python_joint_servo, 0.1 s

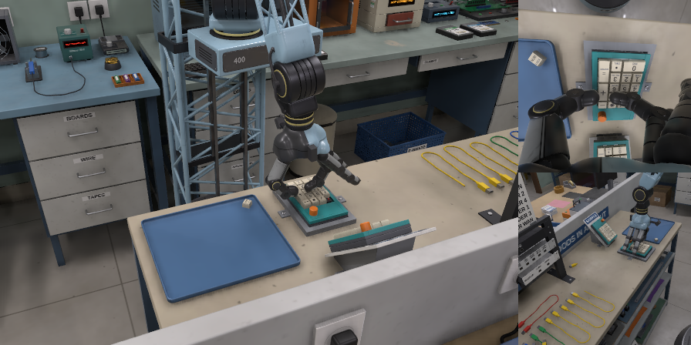R joints 31 38 18 120 -14 25 -86, 596 -134 47, 1 9 -100, 15 99 9, 16, tips 0 -21 158, 30 124 157, 0 18 160, -30 122 160. Torso joints 564. Camera 1317 -691 686, -71 44 -55, 52 86 1
arm.servo_j([0.550, 0.665, 0.312, 2.093, -0.244, 0.431, -1.500])
arm.gripper.move(0.016)
arm.move_thumb(0.000, -0.021, 0.158)
arm.move_index(0.030, 0.124, 0.157)
arm.move_middle(0.000, 0.018, 0.160)
arm.move_ring(-0.030, 0.122, 0.160)
torso.move(0.564)

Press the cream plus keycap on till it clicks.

arm.servo_j([0.530, 0.661, 0.311, 2.098, -0.241, 0.428, -1.483])
arm.gripper.move(0.015)
arm.move_ring(-0.030, 0.125, 0.156)
